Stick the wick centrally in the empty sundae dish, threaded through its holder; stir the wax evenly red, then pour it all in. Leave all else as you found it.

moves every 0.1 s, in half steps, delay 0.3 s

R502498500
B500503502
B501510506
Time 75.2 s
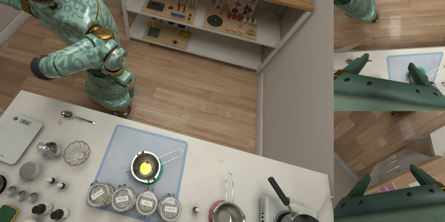C563 R247669411500600500586500449110e257640478 L461672364500600500586500448110e394644366

R502498500 L504500501 B502519512
B503529519
B504539526
B504548531
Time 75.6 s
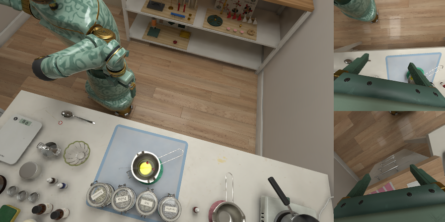C563 R252669406501600500587499450110e260640473 L466672363500600500586500450110e399644364

B504555536
B505562540
B505567543
B505570545
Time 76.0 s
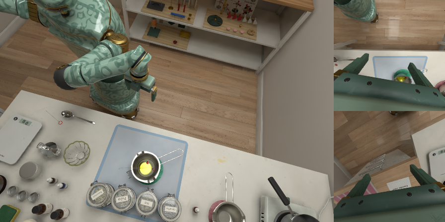C563 R275669383501600500591499458110e278640450 L492672358500600500590500457110e426644353

B505571546
B505571546
B505571546
B505568544
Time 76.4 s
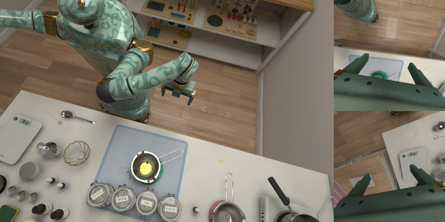C563 R314669352500600500595500470110e308640419 L533672355500600500595500469110e467644342

B505565542
B505558538
B504551533
B504543528
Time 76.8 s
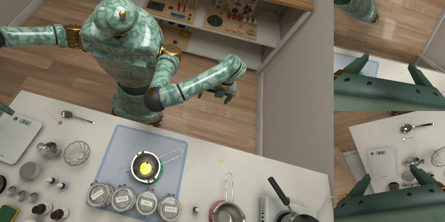C563 R357668326500600500598500482110e342640392 L574672357499600500598501482110e509644336

B503535523
B502525516
B501515509
hold
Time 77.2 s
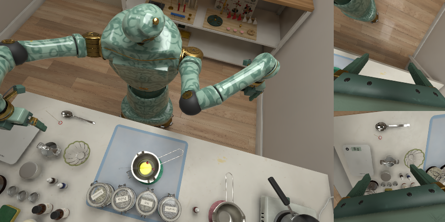C563 R386668313500600500600500490110e366640377 L600672362499600500599501490110e537644335

hold
hold
hold
R498500510500496500495
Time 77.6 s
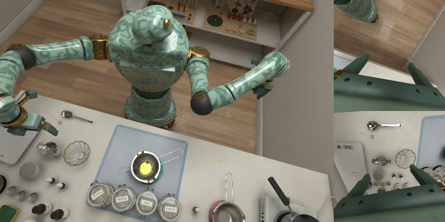C563 R392669311500600500600500492110e371640374 L604672363500600500600500492110e543644335

R491504519500492500478
R483510535500486500500
R478516550502480500476
R470520567502474500500
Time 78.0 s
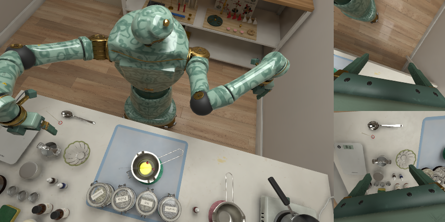C563 R391669312500600500600500494088e370641376 L604672363500600500600500492110e543644335

R463524577502470500476
R459528585502466500500
R462526581502466500491
R466524574502472500500
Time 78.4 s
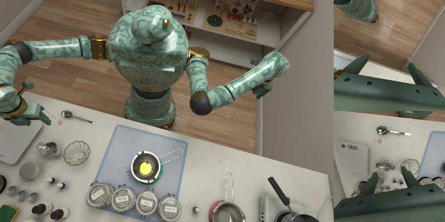C563 R385673325500600500599500512039e361645387 L604672363500600500600500492110e543644335

R470520563502478500500
R479514546502484500500
R487508530
R494504515502496500500
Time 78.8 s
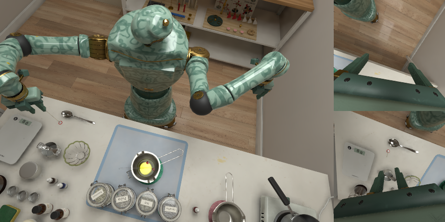C563 R378679340499600500595501532030e354651402 L604672363500600500600500492110e543644335

hold
hold
hold
hold
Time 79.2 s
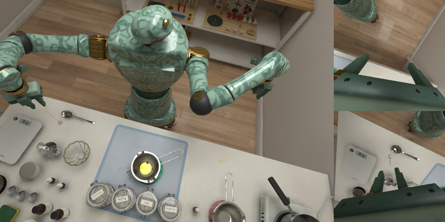C563 R376680344499600501593500536030e353653405 L604672363500600500600500492110e543644335

hold
R500496500
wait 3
R501512502
R503528503
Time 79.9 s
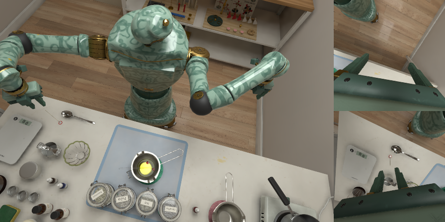C563 R376680343499600501593500536030e353653405 L604672363500600500600500492110e543644335

R505552503
R506566501
R504568501
R501560502
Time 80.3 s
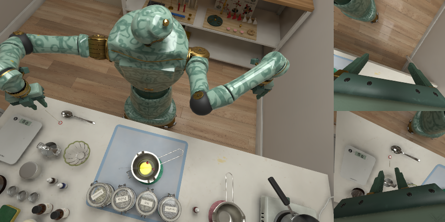C563 R376685344499600502593500536030e353655406 L604672363500600500600500492110e543644335

R500548502
R500536502
R500520502
R501506502
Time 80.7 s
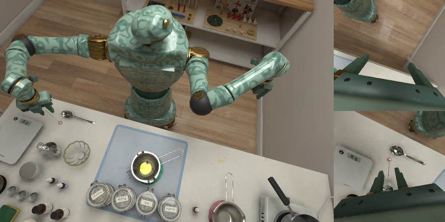C563 R377698344499600502593500536030e352660408 L604672363500600500600500492110e543644335

hold
R500498500500500500470
R500498500
hold
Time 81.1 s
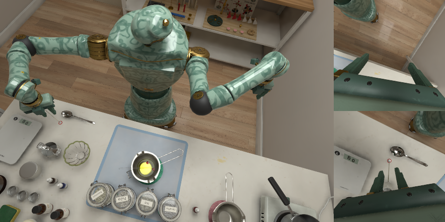C563 R377701344499600501593500536030e352661409 L604672363500600500600500492110e543644335

hold
hold
hold
R500488502
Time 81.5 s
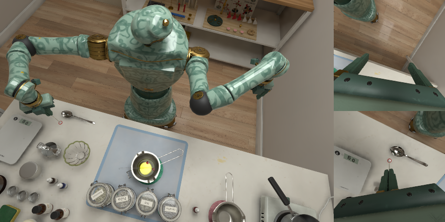C563 R377701344499600502593500536001e352661409 L604672363500600500600500492110e543644335

R500472500
R502448499
R505430495500498500500
R513416487500494500500e511458470
R523410475500488500500e519446457
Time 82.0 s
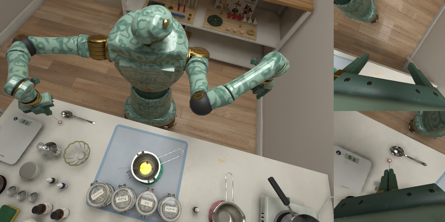C563 R377697344499600502593500536001e352659408 L604672363500600500600500492110e543644335

R535420459500482500500
R546442445502476500500
R558466432500470500500
R563486427500466500500
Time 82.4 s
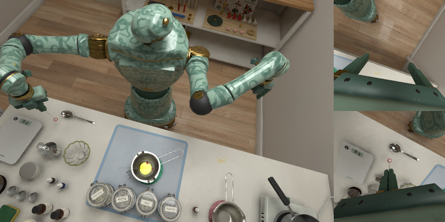C563 R380680340499600501591500542001e355650399 L604672363500600500600500492110e543644335

R564498423500464500500
R564502421498464500500
R566502421498464500500
R563502425498466500500
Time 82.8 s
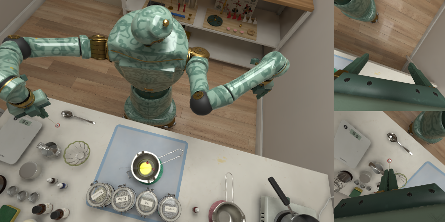C563 R392674325499600502580500560001e364642383 L604672363500600500600500492110e543644335

R560502428498470500500
R550502438498478500500
R537502457498484500500
R523502475498490500500
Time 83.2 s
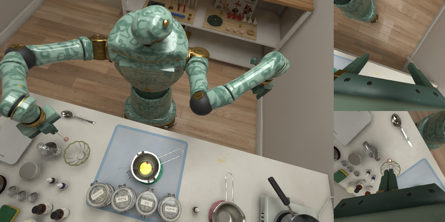C563 R405674309498600502562500578001e376639369 L604672363500600500600500492110e543644335

R509502488
hold
R500500500
hold
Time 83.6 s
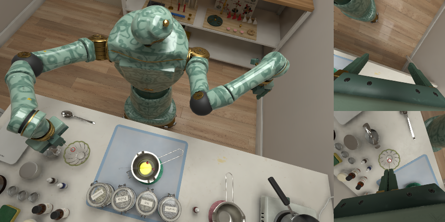C563 R412674301498600501554500584001e383638363 L604672363500600500600500492110e543644335

hold
R502510500
R502524499
R503542497
R503556495
